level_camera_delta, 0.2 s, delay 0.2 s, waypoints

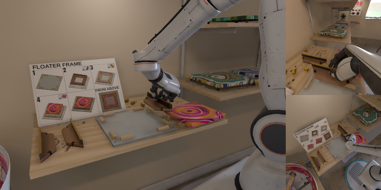R 68 297 895, -21 83 51, 91 -3 42, 3, tips 22 54 176, 34 78 178, 9 78 177, -15 61 80, -31 60 73. Base. Camera 1240, -1 30 95, 100 2 0

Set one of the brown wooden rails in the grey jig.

R485532470498499500497t502519494i498491497m500492496r500501500l501500500 B500500500
